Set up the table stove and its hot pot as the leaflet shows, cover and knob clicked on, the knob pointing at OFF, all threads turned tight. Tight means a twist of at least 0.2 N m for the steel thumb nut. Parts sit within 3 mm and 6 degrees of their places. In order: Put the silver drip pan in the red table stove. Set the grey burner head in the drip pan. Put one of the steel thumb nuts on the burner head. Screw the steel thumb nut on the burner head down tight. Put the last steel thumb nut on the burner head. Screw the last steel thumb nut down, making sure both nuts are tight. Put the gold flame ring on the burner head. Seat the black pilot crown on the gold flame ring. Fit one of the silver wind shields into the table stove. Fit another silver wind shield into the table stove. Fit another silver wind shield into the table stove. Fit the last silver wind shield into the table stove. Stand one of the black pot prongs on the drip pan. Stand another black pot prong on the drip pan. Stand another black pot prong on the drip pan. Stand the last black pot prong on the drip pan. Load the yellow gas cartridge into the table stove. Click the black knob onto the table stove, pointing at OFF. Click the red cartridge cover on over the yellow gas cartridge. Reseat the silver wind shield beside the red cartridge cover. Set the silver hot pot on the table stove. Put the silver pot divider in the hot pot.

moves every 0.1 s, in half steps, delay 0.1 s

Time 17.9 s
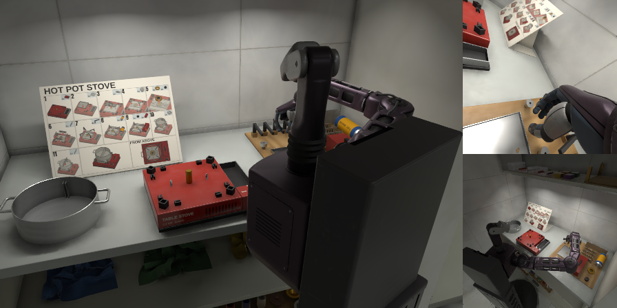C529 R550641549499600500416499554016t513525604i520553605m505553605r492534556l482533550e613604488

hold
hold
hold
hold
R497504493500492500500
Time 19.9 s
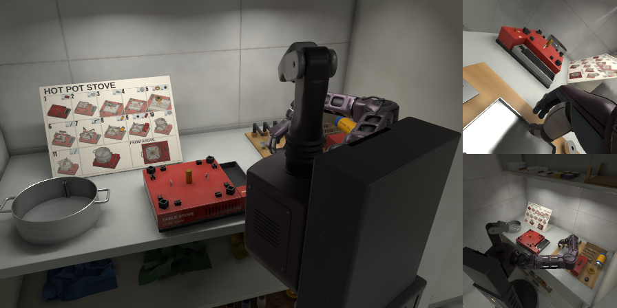C529 R545656534500600501406500467016t513525604i520553605m505553605r492534556l482533550e607607492

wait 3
R502512498498500498500
R504522499e496496501
R504526499e498500502
R500520498
hold
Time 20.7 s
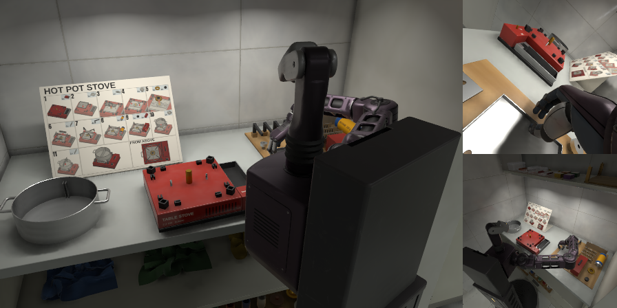C529 R546660534501600500406500467016t513525604i520553605m505553605r492534556l482533550e607607492

R498502498
hold
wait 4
Rt500505500i500495500m500496500
hold
Ri500495500m500496500
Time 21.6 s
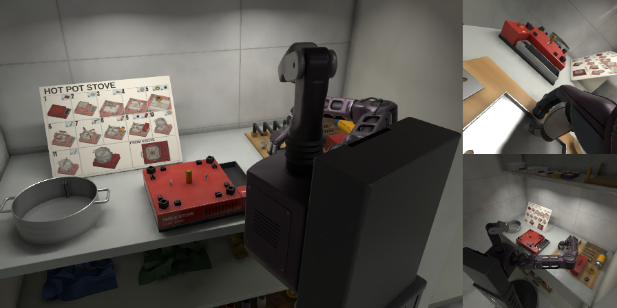C529 R546661533501600500406500467010t513528604i520550605m505551605r492534556l482533550e607607492

Rt500504500i500495500m500495500
Rt500504500i500495500
Rt500504500i500495500m500495500
Rt500504500i500499500m500495500
hold
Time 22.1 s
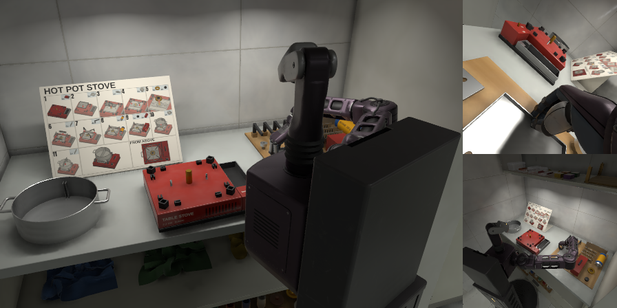C529 R546661533501600500406500467000t513533605i520545606m505545606r492534556l482533550e607607492

Rt501515494i498491496m499494496r500500499l500500499
Rt504529484i496483492m499487491r500500497l500500498
Rt506538473i494478488m498481486l501500498
Rm499482487l501500498
Rr500500498l501501498
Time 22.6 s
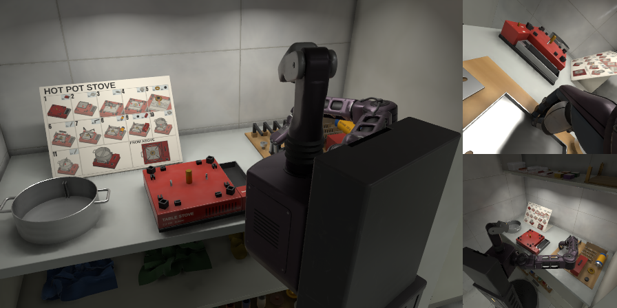C529 R546662533501600500406500467000t512536604i519544605m504544605r492533553l482533548e607607492

Rt506536475r500500498l500500498
Rm498482488r500500498l500500498
hold
Rr500500498l500500498
hold
hold
Rr500501498l500501499
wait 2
R500488498
R500472498
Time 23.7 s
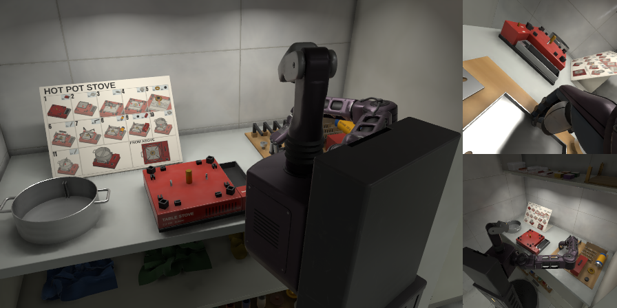C529 R546661533501600499406500467000t513535604i520544605m505544604r492534548l482535543e607607492

R498442500r499501499l500501499
R496406499
R485384492500506498500
R464382481500518498500
R436402468501534496500t507538474i495481490r500501500e494460497
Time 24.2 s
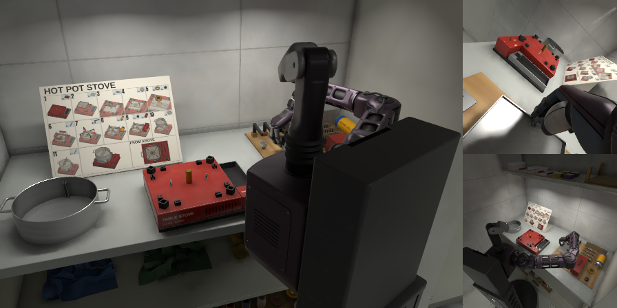C529 R544641533501600500405501470000t512534604i520542605m505544604r491535547l482535543e607602492

R411434459501548494500e488464502
R394458450501558492500e477464507
R389474447499562492500e462460513
R387484447499562494500e445452516
R389492447499560494500e431444516
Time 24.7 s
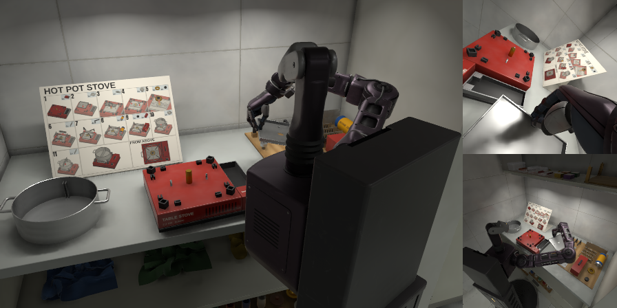C529 R520627522506600498402507516000t513534604i519542605m505544604r491536547l482536543e598591494

R389498447499560494500e411440515
R389502447499562496500e393438511
R389510447497562495500e378438502
R389516447497562495500
R394520450497560495500
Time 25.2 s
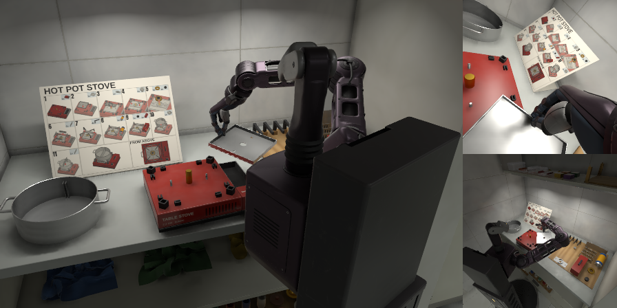C529 R492628509509599492424512564000t513534604i519542605m505544604r491536547l482536543e570575496

R402522453496556497500
R417522459496548497500
R432520466496538499500e405494474
R451514475496528499500e432496478
R470508483498518500500
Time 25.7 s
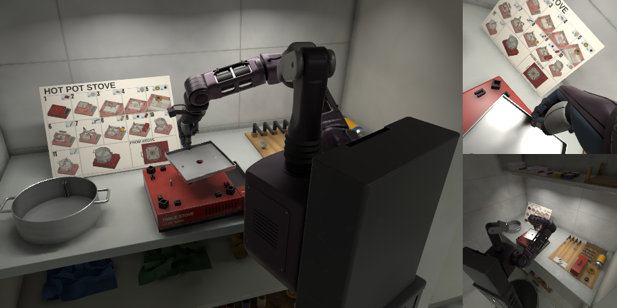C529 R470634498507599486458516589000t513534604i519542605m505544604r491536547l482536543e542572490

R483504489500510500500
hold
hold
hold
R500498498498500500500
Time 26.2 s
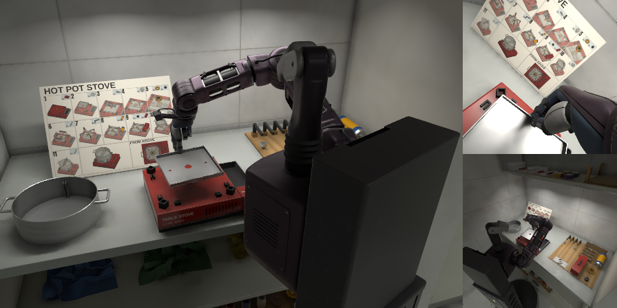C529 R467635497506599485464516592000t513534604i519542605m505544604r491536547l482536543e539572489

hold
hold
hold
R500502498498502500500
R502506498494504499500
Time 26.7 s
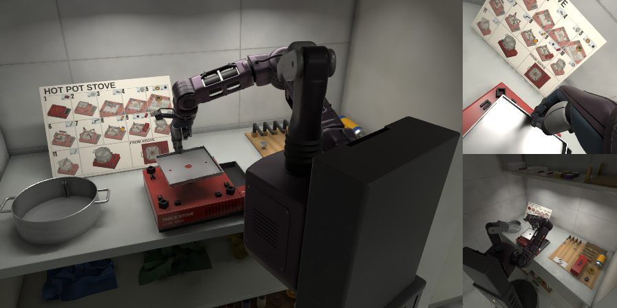C529 R467635497506599484464517592000t513534604i519542605m505544604r491536547l482536543e539572489

R504510499490506499500
R506512499490508499500
R504510499492508499500
R502506500494506499500
hold
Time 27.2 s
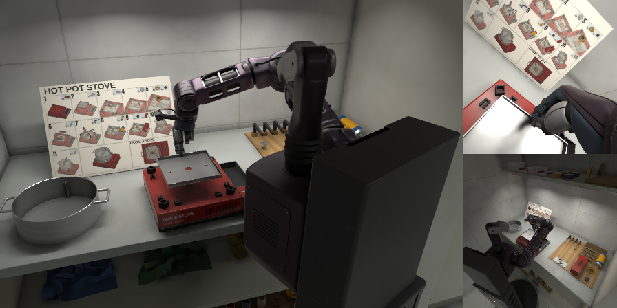C529 R468638497505597477470524593000t513534604i519542605m505544604r491536547l482536543e539575491

hold
R501498496
hold
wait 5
R501508496
R501518496
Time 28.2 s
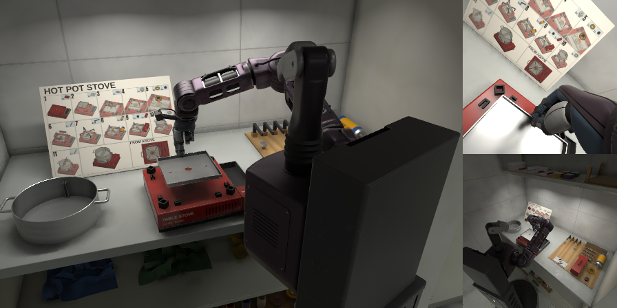C529 R468638497505597476471524593000t513534604i519542605m505544604r491536547l482536543e539575491

R500522498
R500518498
R501510496
Ri495482490
hold
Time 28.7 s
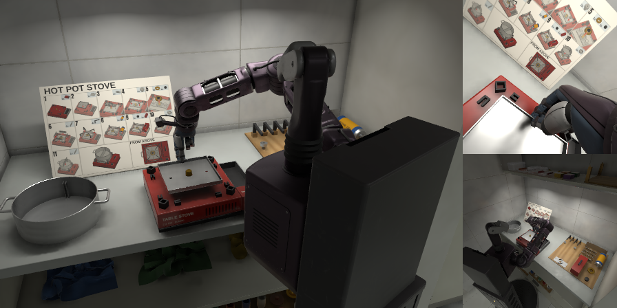C529 R468643497505597476471524593000t513534604i520542605m505544604r491536547l482536543e539577492

hold
hold
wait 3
R500506498
R500514498498500498500
R498520498
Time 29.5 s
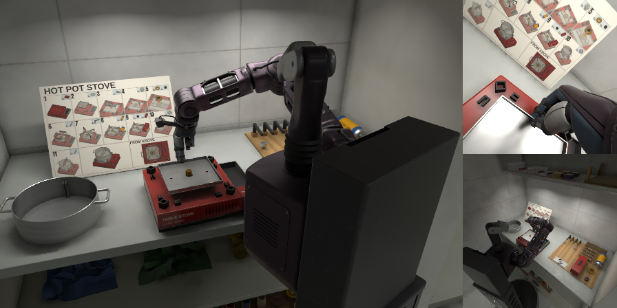C529 R468643497505597476471524593000t513534604i520542605m506544604r491536547l482536543e539577492

R498520498
R498520498
R500516498
R501508496
R501500496500502500500
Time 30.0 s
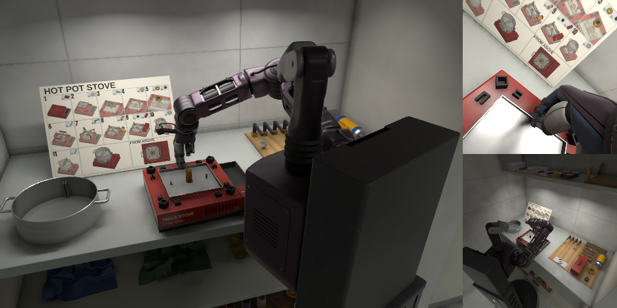C529 R468649498506597476471525592000t513534604i520542605m505544604r491536547l482536543e537580493

hold
hold
Rt507538473i495483491m498483489
hold
hold
R500500498t503522489i498491496m499491495
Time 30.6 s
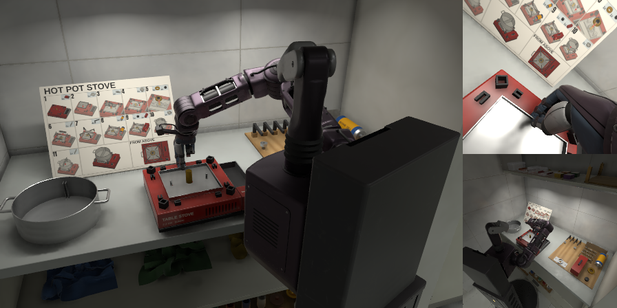C529 R468649498506597476472525593000t512534604i520542605m505544604r491536547l482536543e537580493

Rt501500500i501500500m501500500
Rt500498500i500502500m500502500
Rt500497500i499504500m500505500
Rt500494499i499509499m500509500r500500501l500500501
Rt500493500i500510500r500497503l501498503
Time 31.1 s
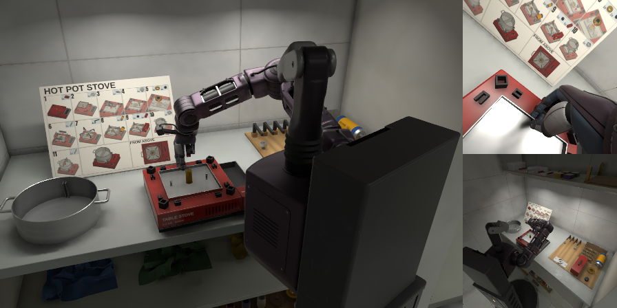C529 R468649498506597476472525593002t513531604i520544605m505546604r491536547l482536543e537580493

Rt500496500i500507500m500504501r500498505l501498505
Rr500499503l500499503
R498500498i500503501r500500502l500500501
Rr500500502l500500501
hold
Ri501503501r500500502
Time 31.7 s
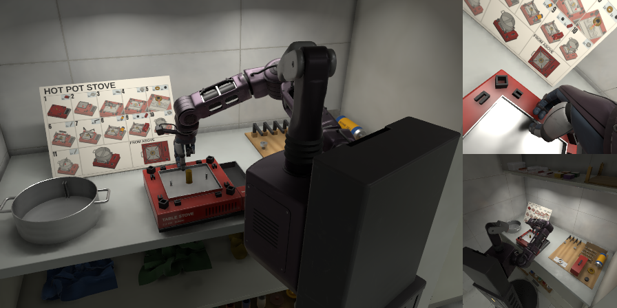C529 R468649498506597476472525593014t513526604i519552605m505552605r491534553l482534548e537580493

Rr500500502l500500501
Rl500500501
Rr500500502l500500501
Rl500500501
hold
R498494498t500488500i501517501m500513500e501492496
R498482498t500476500i502533499m500524500e503486494
R512470504502496500500t500476500i502536496m500524500e520482499
R536462517504492501500i499517498e547480507
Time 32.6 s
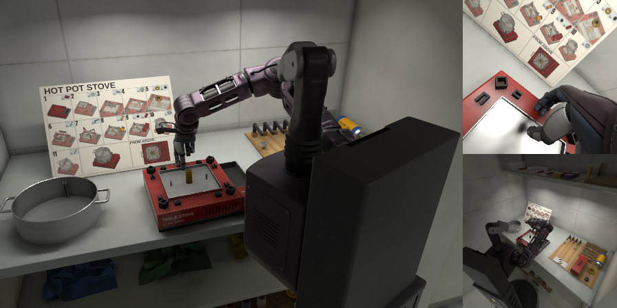C529 R468648498506597475472525593037t513516605i521567606m505564606r491534556l481534549e537579492

R568462532506488503500i498499500e581480516
R596470547508482503500i498492502e610488520
R614480549508480501500e629498519
R621488544508478501500e638510512
R624494534508480501500
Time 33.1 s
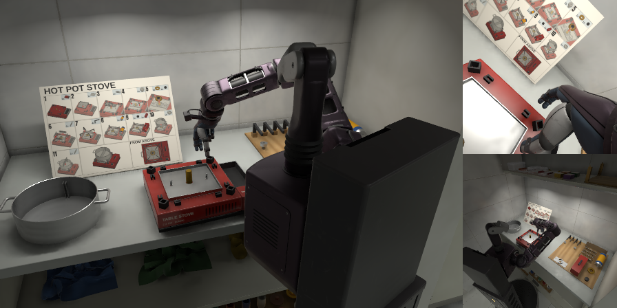C529 R490640508506598482458519589067t513500604i520579605m505578605r491534556l481534549e567576496

R626502525508482503500
R627506519508482503500
R629510515508482503500e645578473
R628512509508484501500e637594460
R629516505506484501500
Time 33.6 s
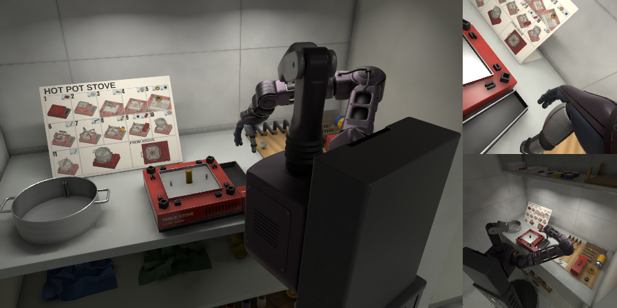C529 R523641515505599491443511582067t513500604i520579605m505578605r491534556l481534549e605593491

R628520497506484503500
R627524490506482503500
R626528484506484503500e591608392
R622530480506484503500e576574380
R613528476504486501500e564538382
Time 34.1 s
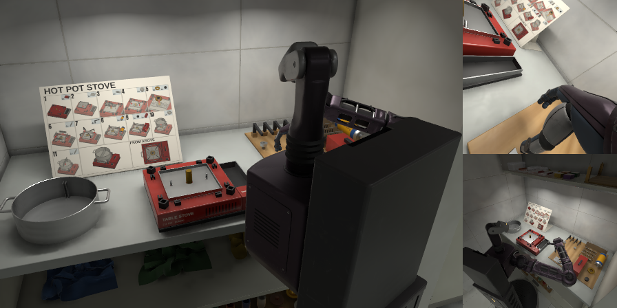C529 R556647513502600497431503573067t513500604i520579605m505578605r491534556l481534549e631620466

R592524479504488501500e545518400
R569520484502492500500
R544512490
R521506495500498500500
R506502499
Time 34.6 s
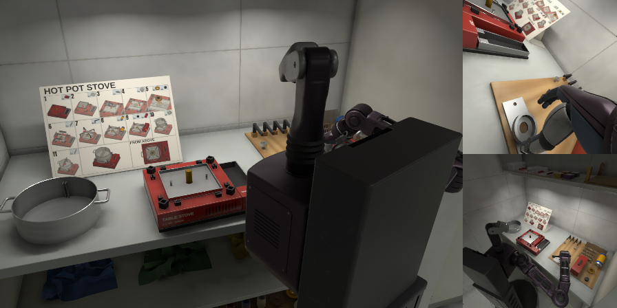C529 R574652509500600500426500567067t513500604i520579605m505578605r491534556l481534549e638624450

hold
hold
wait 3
R496500501
hold
hold
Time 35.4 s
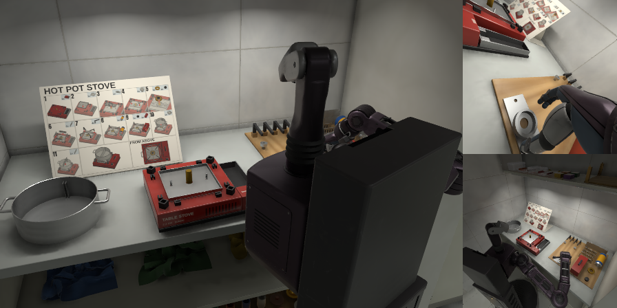C529 R575652509500600500426500567067t513500604i520579605m505578605r491534556l481534549e638624449

hold
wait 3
R496510497500498500500
R494520497
R494530497
R494536497
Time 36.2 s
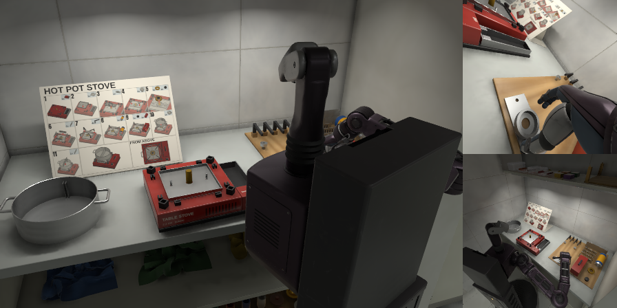C529 R575655509500600500425500566067t513500604i520579605m505578605r491534556l481534549e639624448

R496532497
R498520500
R498510500
hold
hold
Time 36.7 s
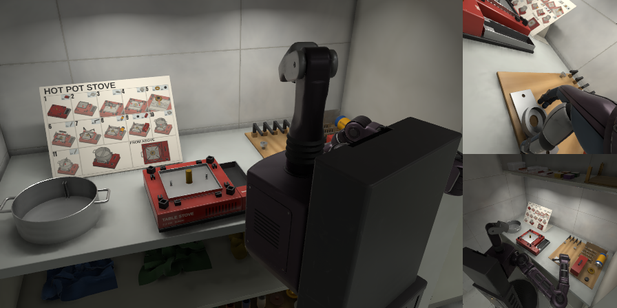C529 R575661509500600500425500566067t513500604i520579605m505578605r491534556l481534549e639624447

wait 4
Rt500513500i500488500m500488500l501499501
hold
Rt500512500i500488500m500488500
Rt500499500i500501500m500500499
Rt500506500i499500500m500498499r500500498l500500499
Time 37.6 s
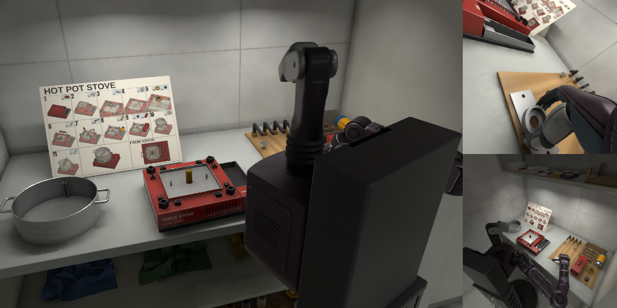C529 R574661509500600500425500566049t513508605i520569605m505569605r492533556l482533550e639624447

Rt501514499i500497500m500495499l500500498
Rt501517498i500494500m500493499r500500497l501500498
Rt501518497i500490499m500490498l501500498
Ri499489499m500488498r500500498l501500498
Rt500517497r500500498
Rr500500498l500500498
Rt501519497r500500498l500500498
hold
Ri499491499r500500498l500501498
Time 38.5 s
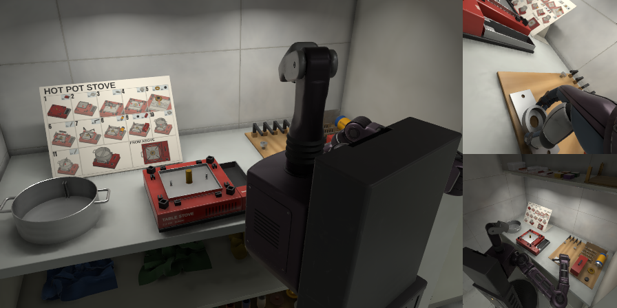C529 R574661509500600500425500566045t513511605i520567606m506568605r492533551l482533545e639624447

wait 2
Rr500501499l500501499
hold
R498490500
R498474500e497502506
R478458501r500501499e492494525
R441446503e483480558
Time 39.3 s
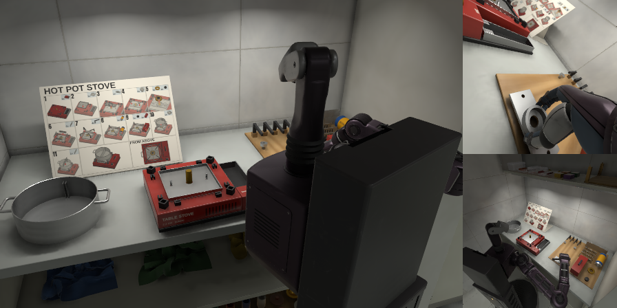C529 R574658509500600500425500566045t513510605i520567606m506568605r492534548l482535543e639625448

R406442506500498500500e471466589
R388444508e456456605
R378448504500498500500
R373452497r499501499l500501500
R372456487500498500500
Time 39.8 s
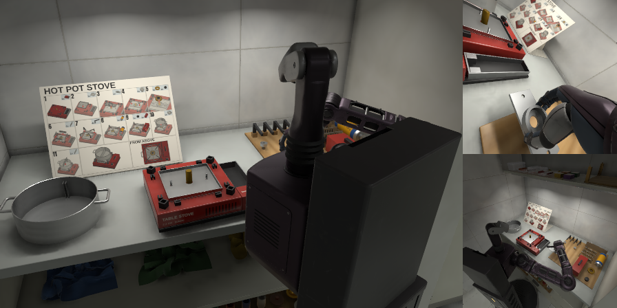C529 R546642510501600500424501565045t513510605i520567606m506568605r492535547l482535543e626612475

R374460477
R375466469e402438578
R378472462502498502500e393438565
R377472458e385440556
R377476454500498502500e378440543
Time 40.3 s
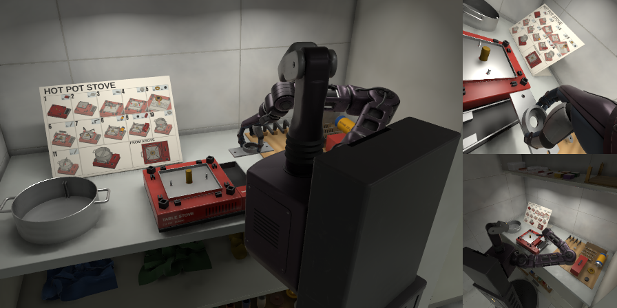C529 R513634502501600500423500564045t513510605i520567606m506568605r491536547l482536543e598596496

R380478448e375432526
R384482438500498500500e374422508
R389488429e373434497
R394494422502498500500e375444486
R413504429e392454478
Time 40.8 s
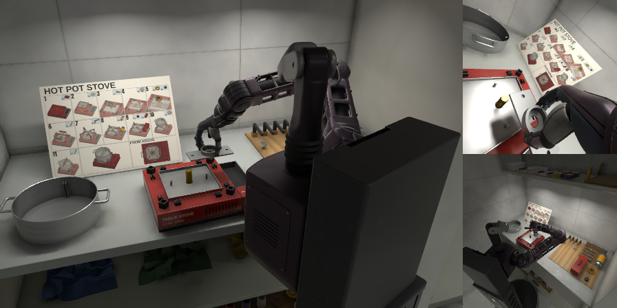C529 R486631488501600500423501563045t513510605i520567606m506568605r491536547l482536543e571581499

R434518442500498502500e416474480
R459528462
R483530481
R497520495
hold
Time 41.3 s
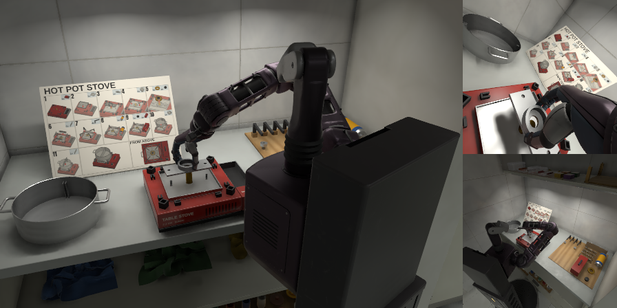C529 R474636478501600500422500563045t513510605i520567606m506568605r491536547l482536543e551576495

R500500498
hold
hold
hold
hold
R501498496
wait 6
R502504502502502498500
